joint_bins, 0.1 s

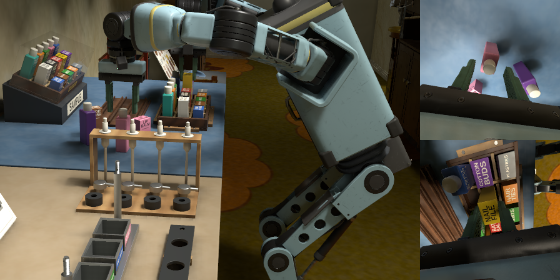R joints 139 25 -95 113 107 -87 -3, 415 -62 117, 0 -1 -100, -100 0 0, 29. L joints 149 51 -118 89 -72 86 119, 555 347 115, 0 0 -100, 100 -7 0, 53. Torso joints 358. Base. Camera 298 1829 525, 2 -95 -31, -100 -3 4

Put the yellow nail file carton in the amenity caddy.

128 127 122 129 125 134 129 53 127 128 124 129 128 123 128 122 128 128 128 128
